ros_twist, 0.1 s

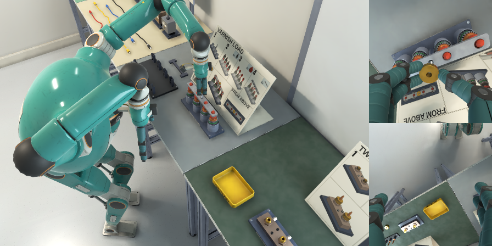R 328 -293 362, 0 0 -100, 0 100 0, 126, tips 0 -75 146, 12 74 147, -12 74 147. L 504 102 171, 2 -2 -100, -3 100 -2, 21, tips 0 19 145, 12 -19 146, -12 -19 146. Base. Camera 479 -905 1144, -4 65 -76, 100 1 -4

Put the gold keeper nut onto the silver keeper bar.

right_twist: {linear: {x: 0.000, y: 0.000, z: 0.000}, angular: {x: 0.00, y: 0.00, z: 0.00}}
right_gripper: {position: 0.126}
right_thumb: {thumb_x: 0.000, thumb_y: 0.000, thumb_z: 0.000}
right_index: {index_x: 0.000, index_y: 0.000, index_z: 0.000}
right_middle: {middle_x: 0.000, middle_y: 0.000, middle_z: 0.000}
left_twist: {linear: {x: -0.002, y: 0.008, z: -0.051}, angular: {x: 0.03, y: -0.02, z: 0.43}}
left_gripper: {position: 0.006}
left_thumb: {thumb_x: 0.000, thumb_y: 0.000, thumb_z: 0.000}
left_index: {index_x: 0.000, index_y: 0.000, index_z: 0.000}
left_middle: {middle_x: 0.000, middle_y: 0.000, middle_z: 0.000}
cmd_vel: {linear: {x: 0.000, y: 0.000}, angular: {z: 0.00}}
